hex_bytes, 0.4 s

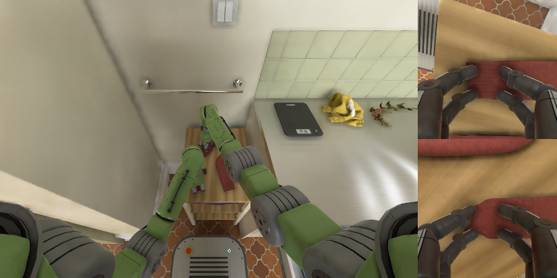R 0 746 513, -1 100 -1, -67 -1 -74, 26, tips 18 -21 147, 18 21 147, -18 21 147, -18 -21 147. L -56 747 287, 1 100 0, -26 0 97, 25, tips 18 21 146, 18 -21 146, -18 -21 146, -18 21 146. Base. Head 0 53. Camera 841, 0 80 60, 100 0 0

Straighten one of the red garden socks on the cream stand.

7F8801825800800800CB48008008008008008008008008008008008008007FF826800800800C8A8008008008008008008007FA812800800800800800800800800
